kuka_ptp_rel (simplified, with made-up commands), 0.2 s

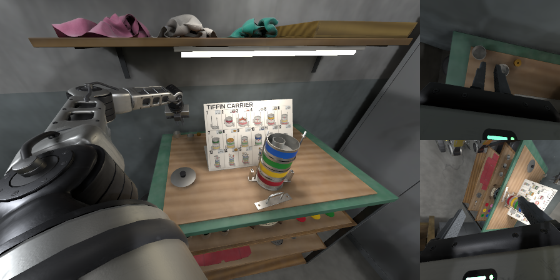R joints 145 89 -89 125 -35 103 -127, 222 -260 1268, 11 52 -85, -13 85 50, 110. L joints 99 84 -110 70 -106 61 49, 424 684 986, 25 38 -89, 83 -56 0, 18. Torso joints 465. Base. Head 49 36. Camera 98 66 1355, 54 61 -58, 75 -66 0

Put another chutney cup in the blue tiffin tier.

R: PTP_REL {A1 0.19, A2 -0.51, A3 0.20, A4 -0.54, A5 0.28, A6 0.22, A7 0.26}
L: PTP_REL {A1 -0.24, A2 -5.50, A3 -4.86, A4 -12.95, A5 9.37, A6 -4.15, A7 -8.29}
SET_torso({t1 -3.2})
